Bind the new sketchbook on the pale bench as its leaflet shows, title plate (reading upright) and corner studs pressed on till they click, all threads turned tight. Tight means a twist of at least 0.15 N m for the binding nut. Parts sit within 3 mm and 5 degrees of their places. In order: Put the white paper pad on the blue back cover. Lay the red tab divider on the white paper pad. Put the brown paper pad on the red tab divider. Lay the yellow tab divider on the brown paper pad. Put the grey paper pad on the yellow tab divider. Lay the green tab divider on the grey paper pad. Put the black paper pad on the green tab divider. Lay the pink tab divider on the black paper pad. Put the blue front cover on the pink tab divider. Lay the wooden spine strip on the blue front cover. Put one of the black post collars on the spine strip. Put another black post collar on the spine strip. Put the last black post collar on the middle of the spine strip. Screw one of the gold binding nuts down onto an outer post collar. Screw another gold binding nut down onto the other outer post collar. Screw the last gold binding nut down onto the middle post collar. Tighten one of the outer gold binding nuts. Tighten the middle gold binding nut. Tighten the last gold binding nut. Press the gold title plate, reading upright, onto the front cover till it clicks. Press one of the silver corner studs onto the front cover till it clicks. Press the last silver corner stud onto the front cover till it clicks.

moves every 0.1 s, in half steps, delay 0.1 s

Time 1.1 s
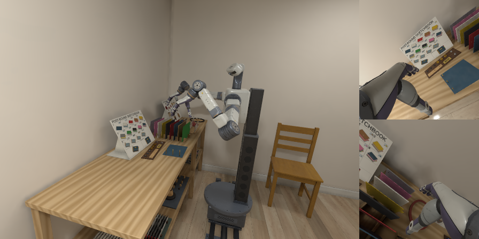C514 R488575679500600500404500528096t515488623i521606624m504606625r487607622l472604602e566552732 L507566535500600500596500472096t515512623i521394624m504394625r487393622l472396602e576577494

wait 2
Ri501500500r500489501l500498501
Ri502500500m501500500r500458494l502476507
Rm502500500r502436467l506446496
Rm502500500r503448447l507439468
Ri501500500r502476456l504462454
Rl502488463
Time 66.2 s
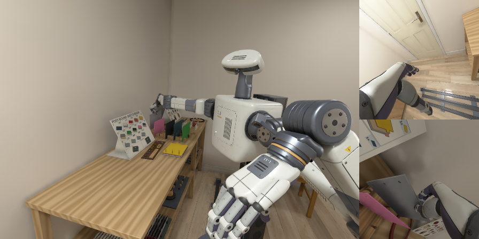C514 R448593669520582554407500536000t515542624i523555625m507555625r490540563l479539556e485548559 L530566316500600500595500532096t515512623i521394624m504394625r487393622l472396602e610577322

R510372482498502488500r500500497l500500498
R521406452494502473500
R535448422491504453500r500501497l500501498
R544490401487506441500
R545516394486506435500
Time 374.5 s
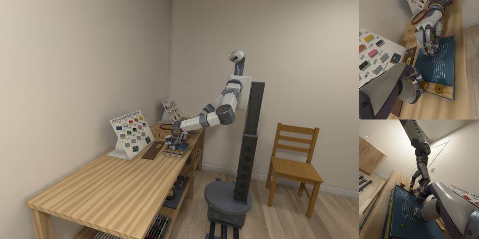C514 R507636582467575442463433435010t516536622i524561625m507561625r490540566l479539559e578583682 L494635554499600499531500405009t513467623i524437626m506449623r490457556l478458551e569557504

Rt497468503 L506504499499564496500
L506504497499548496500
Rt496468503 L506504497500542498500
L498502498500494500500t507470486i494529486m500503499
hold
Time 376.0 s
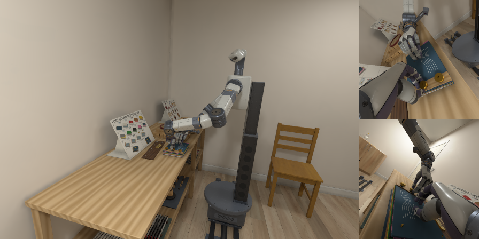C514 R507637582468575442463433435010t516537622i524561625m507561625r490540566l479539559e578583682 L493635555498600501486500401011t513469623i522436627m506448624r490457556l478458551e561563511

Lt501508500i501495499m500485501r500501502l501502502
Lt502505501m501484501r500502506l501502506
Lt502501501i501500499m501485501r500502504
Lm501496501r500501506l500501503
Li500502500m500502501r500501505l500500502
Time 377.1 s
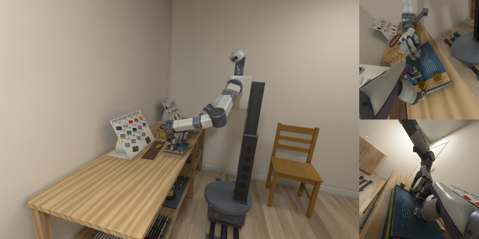C514 R507637582467575442463433435010t516537622i524561625m507561625r490540566l479539559e578583682 L494635554499600500487500401025t515473624i524433626m506433625r490460566l478461559e561562511

L504504497499414496500
Rt495470504 L502502498502402498500e551450448
L498502498502414500500t500496500i500506500m500505500
Rt496470504 L496502499502448502500
L496504501t500496500i500506500m500505500
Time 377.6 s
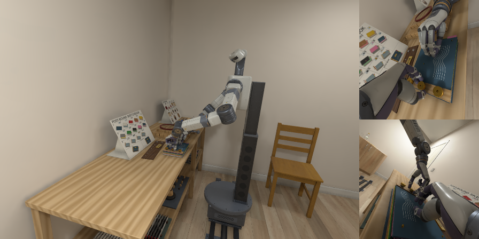C514 R507637582467575442463433435010t515537622i524561625m507561625r490540566l479539559e578583682 L495635554501600500551500414021t515472624i524435626m506435625r490460566l478461559e571554502

L496504501500496500500t500501500i500501500m500505500
Lm500505500
Lt501497499i500503499m500501499
Lt502481495i499511497m499507496r500500498l501500499
Lt503471490i498515495m499512494r500500497l501500497
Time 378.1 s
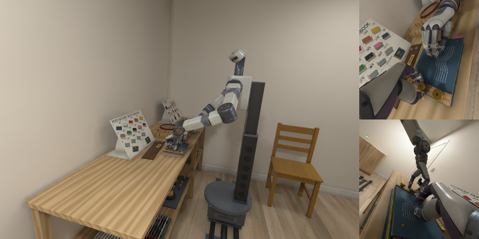C514 R507637582467575442463433435010t516537622i524561625m507561625r490540566l479539559e578583682 L495635554500600500554500416018t515472624i524438626m506439626r490460566l478461559e572552501

Lt504471489i497515494m499512494
Lt504471489i497516494m500513494r500500497l501500497
Rt496469503 Lr500500497l501499498
Lt505470488l501499498
Lt506467486i496518493m498514493r500500497l500500498
Lt507463483i495520492m498517492l500500498
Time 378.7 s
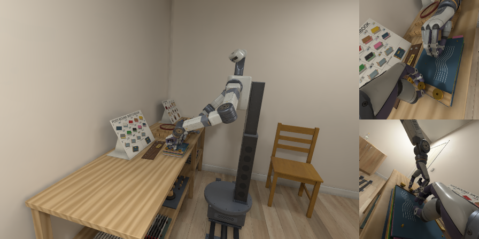C514 R507637582468575442463433435010t516537622i524561625m507561625r490540566l479539559e578583682 L495635554500600500554500416015t514470624i525439625m507440625r490460561l479460555e572552501

L498502498500508500500t507463482r500499497l500500498
L496502499500518500500i497521491l500499498
L496504499500526500500m499517491r500499498
L496504499500530498500
Rt497470504 L498504500500530498500r499499498l500499499
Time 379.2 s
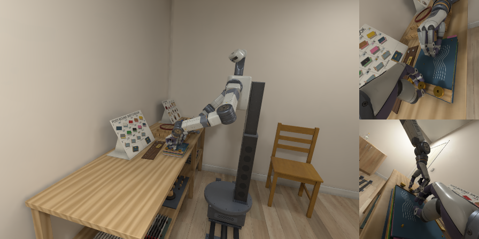C514 R507637582468575442463433435010t516537622i524561625m507561625r490540566l479539559e578583682 L495635554500600500543500410014t516469624i525439626m507441625r490459557l479459552e571554502

L500504500500530498500
L500504500500530500500t502463482m498514492
L500502500500530500500
L498502500502530498500
L496502501502530498500
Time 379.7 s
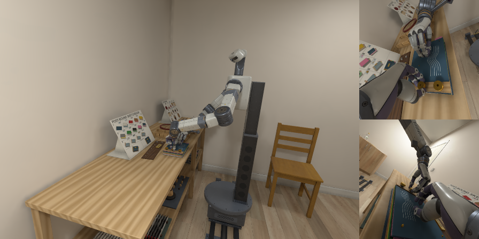C514 R507637582467575442463433435010t516537622i524561625m507561625r490540566l479539559e578583682 L495635554500600500519500402012t518468624i526440625m504442624r490458556l478458551e568558505

L496502501500530498500
L498502500500528500500t499465483i494521491r500499500
L498502500500524500500
L498502500500518500500
L498502500500514498500
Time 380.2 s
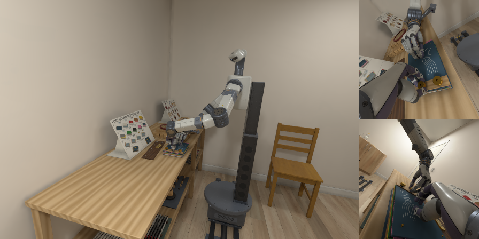C514 R507637582467575442463433435009t516537622i524561625m507561625r490540566l479539559e578583682 L495635554500600500497500400011t520467623i526439626m504443624r490457556l478458551e564561509

Rt496470503 L498502500500512498500t496466483i493522490
L498502500500510500500
L498502500500510500500
Rt496469504 Lt494470486i502523491m502511495r500499499
Rt496470504 L498502500500504500500t492473488i505522492m502508496
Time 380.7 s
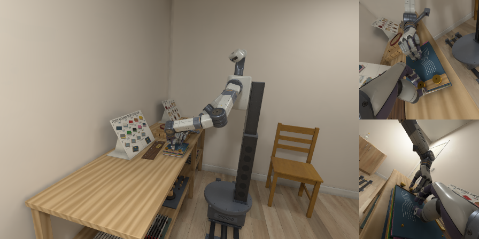C514 R507637582467575442463433435010t516537622i524561625m507561625r490540566l479539559e578583682 L495635554500600500489500401013t520468624i515437625m503444623r490457556l478458551e562562510

Lt491469486i504524491m502510496
Rt496471504 Lt493465483i500525489m501511494
Lt494464483i498525490
L498504498500498498500t495464483i499524490
Rt496471504 L498504498500492498500i503525490m500512494
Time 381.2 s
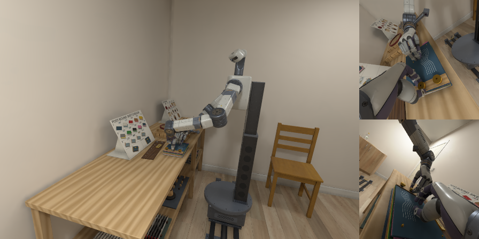C514 R507637582467575442463433435010t516537622i524561625m507561625r490540566l479539559e578583682 L495635554500600500488500401014t516469624i517438626m506442624r490457556l478458551e562562511

Rt496472504 L498502498500488498500t496475490i500517494m500508496
L499502496t507496500i492503499m499503499
L501502492498496500500t513515506i490493501m500495502
Lt513519506i495491501m500494501
Rt495472504 Lt509519505i497491501m499493501
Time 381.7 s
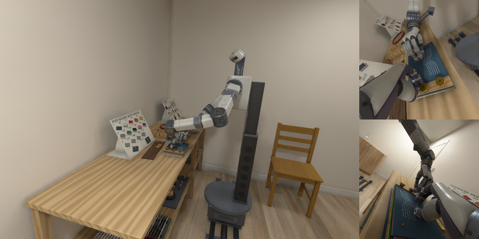C514 R507637582467575442463433435009t517538622i524561625m507561625r490540566l479539559e578583681 L494634555499600500494500400001t507457619i519439625m506442624r490457556l478458551e563562510

R497528505 Lt508517504i499496500
Lt508514503i499499500m500498500
R495528505 L499514496t509511502
Lt503504501i501499500m501497500r500502502l500501502
L496498499t499499500i503499499r500501504l500501503
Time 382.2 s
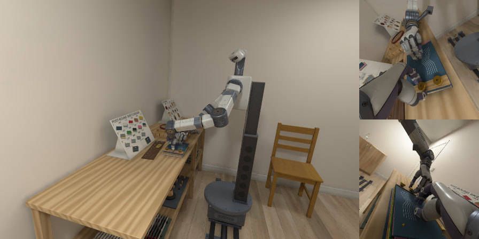C514 R507637582468575442463433435009t516538622i524561625m507561625r490540566l479539559e578583682 L495635554500600500494500400027t518477624i518434626m505437624r490457556l478458551e563562509

L496490499t497498500i503497500m501495501r500502507l501503504
L495480497i504498500l501501505
L497478496500496498500r500500504
L507486495500484498500m500499500r500500502l500500503
L517496493502468500500i501500500m500499500r500500502
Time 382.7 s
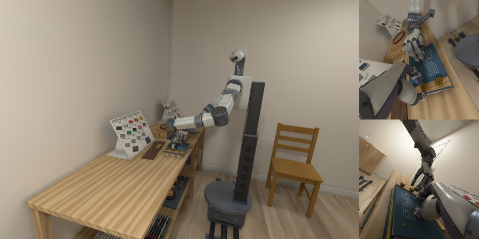C514 R507637582468575442463433435009t516538622i524561625m507561625r490540566l479539559e578583682 L496631554500600499496499400030t516476624i523431626m506432625r490459563l479460557e564560508

Rt496472505 L529502488502452500500l500500502e546446453
L534502485500444500500r500500502
L536500485500440500500r500501501
L535502489500444500500r500501501
L527502492502454500500
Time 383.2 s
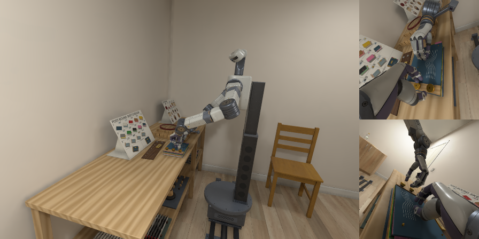C514 R507637582467575442463433435008t516539623i524561625m507561625r490540566l479539559e578583682 L504630551500600500538499408030t515476624i523431626m506431625r490459566l478461559e573546497

Rt496470503 L517502493502466500500
Rt495469503
Rt495468503 L497504496500494500500
Rt495467503 L496504499
R495528505t495467504
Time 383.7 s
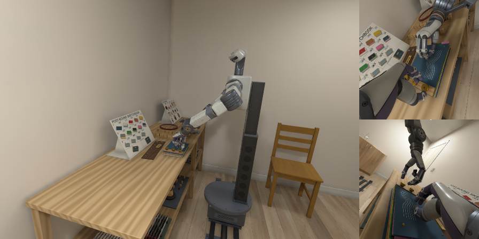C514 R507637582468575442463433435008t516538622i524561625m507561625r490540566l479539559e578583681 L508630551500600500556500417030t515476624i523431626m506431625r490460566l478461559e573533494

hold
hold
L497514496t500499500i500502500m500501500
L497522496t500494499i500504499m500503499r500500499l501500499
Rt496467503 L497528496t500497499i500502499m500502499r500499500l501500500
L497524496t500492499i500504499m500504499r500500498l500500498
